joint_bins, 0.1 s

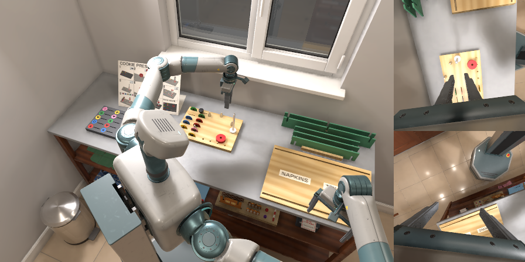R joints 106 71 -93 122 -79 98 -128, 470 -394 333, 0 0 -100, 0 100 0, 128. L joints 91 49 -90 89 -89 91 -18, 659 345 247, -1 0 -100, -86 -52 0, 32. Torso joints 723. Base. Camera -101 -451 1330, 36 53 -77, 80 -60 -4

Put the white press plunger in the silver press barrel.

128 128 128 128 128 128 128 255 125 123 127 123 126 126 131 63 128 128 128 128
